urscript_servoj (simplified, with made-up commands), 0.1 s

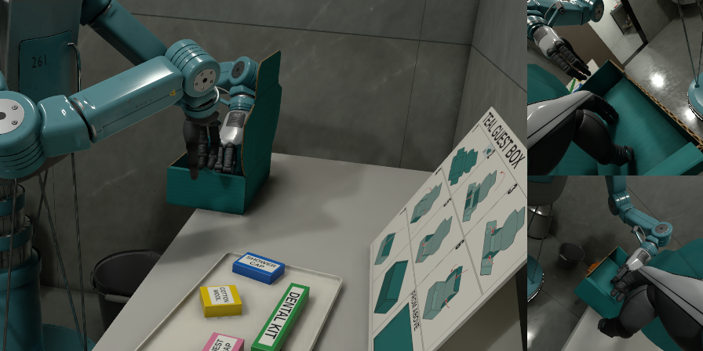R joints 57 32 -45 98 80 -82 -39, 481 -104 93, 0 0 -100, 5 100 0, 45, tips 15 17 124, 21 77 125, 4 77 125. L joints 51 21 -44 85 71 -79 -50, 496 68 17, 1 0 -100, 0 100 0, 56, tips 16 -12 124, 21 -84 125, 4 -82 124. Torso joints 268. Camera 746 -1101 456, -14 93 -34, 98 17 7
right: servoj([1.0035, 0.5574, -0.7904, 1.7112, 1.3936, -1.4274, -0.6743])
right: rq_move(136)
right: set_thumb([0.015, 0.017, 0.124])
right: set_index([0.021, 0.077, 0.125])
right: set_middle([0.004, 0.077, 0.125])
left: servoj([0.8944, 0.3704, -0.7695, 1.4839, 1.2352, -1.3842, -0.8765])
left: rq_move(107)
left: set_thumb([0.016, -0.012, 0.124])
left: set_index([0.021, -0.084, 0.125])
left: set_middle([0.004, -0.082, 0.124])
set_torso([0.268])

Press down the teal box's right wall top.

right: servoj([0.9984, 0.5556, -0.7978, 1.6887, 1.3895, -1.4269, -0.6911])
right: rq_move(131)
right: set_thumb([0.016, 0.016, 0.124])
right: set_index([0.021, 0.078, 0.125])
right: set_middle([0.004, 0.078, 0.125])
left: servoj([0.8767, 0.3693, -0.7792, 1.4522, 1.2247, -1.3675, -0.9062])
left: rq_move(108)
left: set_thumb([0.015, -0.013, 0.125])
left: set_index([0.021, -0.082, 0.126])
left: set_middle([0.004, -0.082, 0.125])
set_torso([0.267])
